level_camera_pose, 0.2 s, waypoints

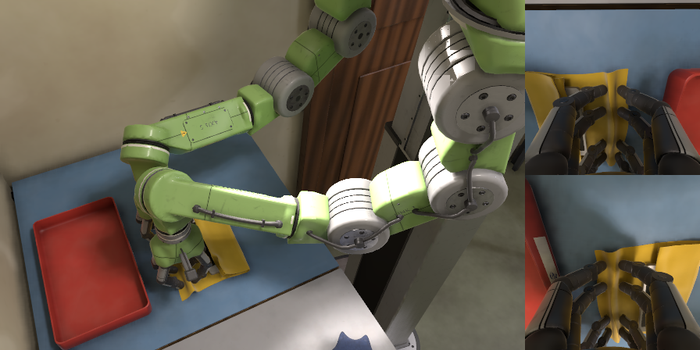R -197 805 547, 0 100 0, 92 0 40, 15, tips 18 -15 146, 18 16 146, -18 17 146, -18 -16 146. L -150 804 444, -1 100 0, -91 -1 -41, 13, tips 18 14 146, 18 -15 146, -18 -17 146, -18 15 146. Base. Camera 820, 1 75 66, 100 -1 0
R451701387500600500592500540015t500500500i500500500m500500500r500500500 L462701361499600500409499459013t500500500i500500500m500500500r500500500 B500500500

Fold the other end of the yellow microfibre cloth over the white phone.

R452702387500600500592500540009t500504500i500496500m500496500r500504500 L463702362500600500409500459005t500495500i500504500m500504500r500495500
